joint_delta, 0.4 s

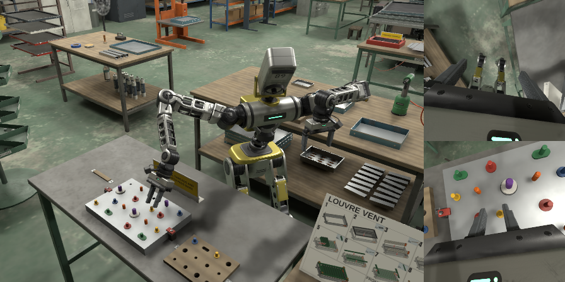R joints 45 120 -78 114 -124 42 83, 256 -641 85, 29 -50 -82, -87 -50 0, 34. L joints 124 18 -95 88 122 -97 71, 401 35 312, 0 0 -100, 0 -100 0, 110. Torso joints 403. Base. Camera 1430 -791 1051, -82 29 -50, 34 94 0

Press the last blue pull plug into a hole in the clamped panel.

R491418619506522603462500 B500500500
